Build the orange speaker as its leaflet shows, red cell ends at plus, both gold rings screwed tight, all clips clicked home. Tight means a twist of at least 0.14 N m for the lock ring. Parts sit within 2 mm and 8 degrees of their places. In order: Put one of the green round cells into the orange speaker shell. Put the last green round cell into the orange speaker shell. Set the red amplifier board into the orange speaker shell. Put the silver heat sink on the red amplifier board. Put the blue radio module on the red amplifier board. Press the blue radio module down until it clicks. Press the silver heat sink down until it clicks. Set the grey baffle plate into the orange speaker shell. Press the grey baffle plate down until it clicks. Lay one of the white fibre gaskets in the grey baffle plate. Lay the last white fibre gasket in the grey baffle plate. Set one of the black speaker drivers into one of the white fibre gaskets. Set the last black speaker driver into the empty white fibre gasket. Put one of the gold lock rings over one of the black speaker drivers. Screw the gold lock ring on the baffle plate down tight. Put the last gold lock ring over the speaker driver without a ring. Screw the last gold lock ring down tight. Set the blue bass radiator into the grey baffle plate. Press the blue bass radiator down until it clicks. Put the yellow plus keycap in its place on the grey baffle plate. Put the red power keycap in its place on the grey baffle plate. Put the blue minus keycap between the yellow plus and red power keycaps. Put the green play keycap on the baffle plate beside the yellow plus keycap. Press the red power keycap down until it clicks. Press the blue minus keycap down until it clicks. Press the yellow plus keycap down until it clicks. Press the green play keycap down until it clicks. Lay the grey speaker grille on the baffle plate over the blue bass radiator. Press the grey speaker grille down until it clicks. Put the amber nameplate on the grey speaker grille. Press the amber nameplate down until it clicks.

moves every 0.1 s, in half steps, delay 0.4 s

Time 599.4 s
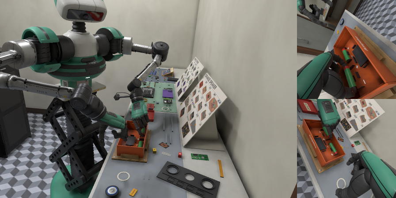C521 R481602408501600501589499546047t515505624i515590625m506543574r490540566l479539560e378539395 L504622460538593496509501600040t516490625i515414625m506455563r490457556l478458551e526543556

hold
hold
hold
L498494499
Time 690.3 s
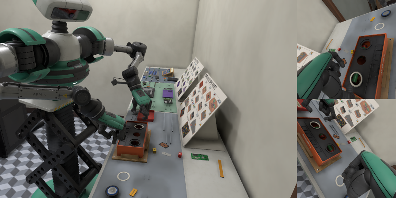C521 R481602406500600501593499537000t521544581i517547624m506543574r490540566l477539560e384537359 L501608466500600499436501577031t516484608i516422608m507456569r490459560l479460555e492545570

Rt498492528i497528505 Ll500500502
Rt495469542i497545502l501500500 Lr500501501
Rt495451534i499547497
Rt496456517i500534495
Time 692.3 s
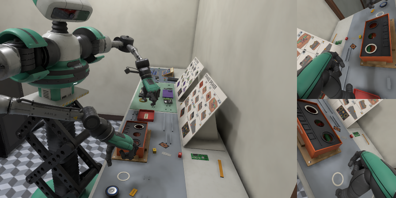C521 R489618399500600500591500542041t515505623i516579609m506543574r490540566l478539560e394540358 L512603498501600499447501585030t516484607i516422608m507457574r490460566l478461560e469538597

R500500500i499506501m500500501r500500501
Rt500500493
hold
hold
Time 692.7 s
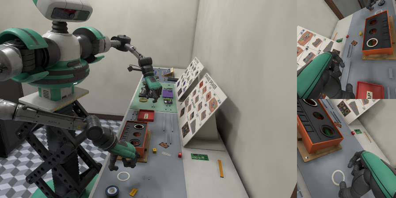C521 R491624397500600501590500543023t516520615i517572606m506544573r490540565l479539559e397542359 L514603504500600500449500586030t516484607i516422608m507457574r490460566l478461560e465538599

R500526500
R500552500501498498500
R500558500e522512504
R500542500
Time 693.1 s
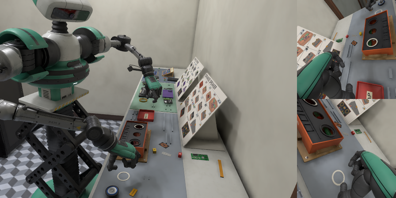C521 R491624397500600500590500543030t516516607i516578607m506544575r490540566l479539560e397542359 L514603504500600500449500586030t516484607i516422608m507457574r490460566l478461560e465538599

R500522500
hold
hold
hold
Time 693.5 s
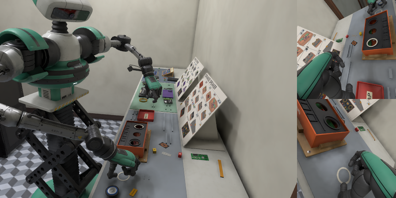C521 R491633397501600501590499544030t516516607i516578607m506544574r490540566l479539560e400544359 L514603504500600500449500586030t516484607i516422608m507457574r490460566l478461560e465538599

Rt500502500i500497500
Rt501505500i501495500
hold
Rt501505500i501495500
Rt500499500i500499500
Rt500502499i500497499m500500498r500500498l500500498
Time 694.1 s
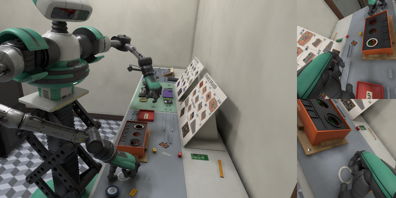C521 R491635397501600501590499544029t516516607i516577607m506544574r490540566l479539560e401545359 L514603504500600500449500586030t516484607i516422608m507457574r490460566l478461560e465538599

Rt500503499i500496499m500500497r500500497l500500497
R498498499t500504499m500500497r500500497
R498494499m500500497r500500497l501500497
R500486500m500500497r500500497
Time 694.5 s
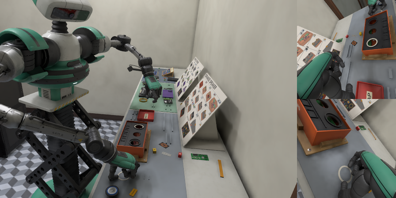C521 R491635397501600501590499544025t516519607i517574607m506544574r490540566l479539560e401545359 L514603504500600500449500586030t516484607i516422608m507457574r490460566l478461560e465538599

R502480501m500500497r500500497l501501498
R500472500m500500497r500500497l500500498
R500464500
R500460500m500500497r500501498l500501498
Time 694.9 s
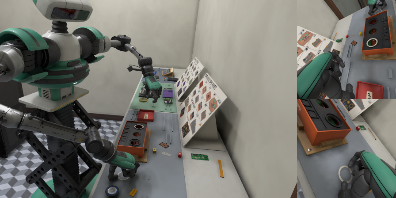C521 R491634397501600501590499544025t516519606i516574608m506544571r490540562l479539556e401545359 L514603504500600500449500586030t516484607i516422608m507457574r490460566l478461560e465538599

R500462500
R500476500
Rm500501499r499501499l500501499
hold
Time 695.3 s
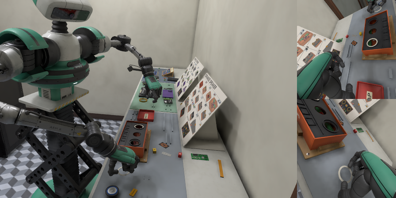C521 R491628397501600501590499544025t516519606i516574608m506544567r490540559l479539554e399543359 L514603504500600500449500586030t516484607i516422608m507457574r490460566l478461560e465538599

hold
R500462500
R501426504
R507412529500494500500
R511424559502486501500
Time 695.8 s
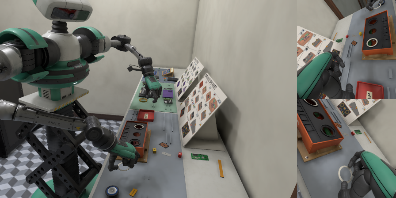C521 R491624397501600501590499544025t516519606i516574608m506544565r490541558l479541553e397542359 L514603504500600500449500586030t516484607i516422608m507457574r490460566l478461560e465538599

R518452586501482502500e547482502
R523482604499478502500
R524500610500478500500
R523510606500478500500
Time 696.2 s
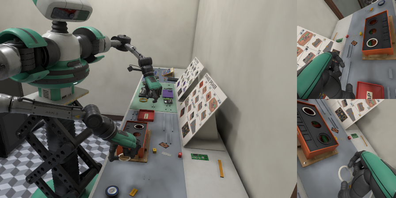C521 R492612399501600501589499545025t516519606i516574608m506545565r490541558l478541552e395539358 L514603504500600500449500586030t516484607i516422608m507457574r490460566l478461560e465538599

R515532581500482500500
R510550555500488500500
R505556528
R502548509
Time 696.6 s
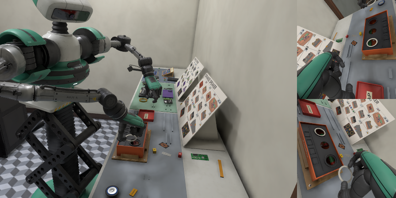C521 R496606419500600501581500558025t516520606i516574608m506545565r490541558l478541552e408537360 L514603504500600500449500586030t516484607i516422608m507457574r490460566l478461560e465538599

R498528499
hold
R500500500
hold
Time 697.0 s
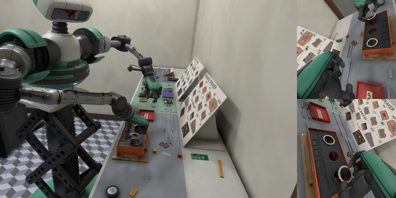C521 R499615432499600500576500565025t516520606i516574608m506545565r490541558l478541552e420541364 L514603504500600500449500586030t516484607i516422608m507457574r490460566l478461560e465538599

R500500500
R500504500
R498510499501500498500
R498512499
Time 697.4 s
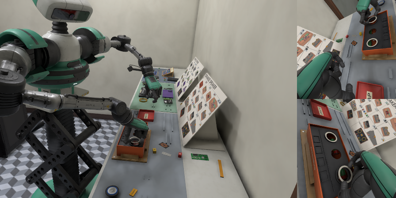C521 R499618432500600501576500565025t516520606i516574608m506545565r490541558l478541552e420543364 L514603504500600500449500586030t516484607i516422608m507457574r490460566l478461560e465538599

R500508500
R500504500
hold
hold
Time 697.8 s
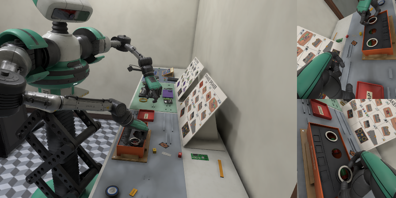C521 R499620432500600501576499565025t516520606i516574608m506545565r490541558l478541552e420543364 L514603504500600500449500586030t516484607i516422608m507457574r490460566l478461560e465538599

Rt500502500r500501500
Rt500501500i500499500
Rt500499500i500501500r500499500
Ri500502500r500499500
Rt499498500i500503500
Rt500498500
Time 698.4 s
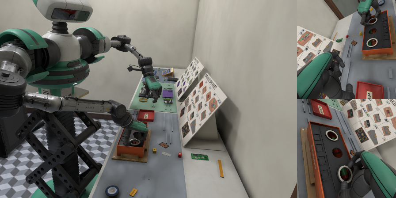C521 R499621432501600501576499565025t516519607i516574608m506545565r490542558l478541552e420544364 L514603504500600500449500586030t516484607i516422608m507457574r490460566l478461560e465538599

Ri500503500
Ri499502500
R500496500i499502500
R500478500e500486500
R502458501m500499502r500500502l500499502e495476496
